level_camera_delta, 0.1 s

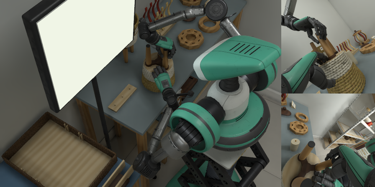R 68 1266 1252, 1 100 0, 97 -1 25, 18, tips 7 31 123, 22 63 125, 3 65 125, -12 59 122, -28 60 109. L 54 1392 1205, -17 65 74, 24 75 -61, 69, tips 15 -11 124, 21 -95 125, 4 -95 125, -12 -92 121, -28 -84 109. Base. Camera 1506, -3 78 62, 100 4 0

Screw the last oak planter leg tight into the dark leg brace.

R499501499499478499503t501499500i500502500m500501500r500504500l500504500 L499505500498500499484t500500500i500505500m500502500r500502501l500494500 B500500500
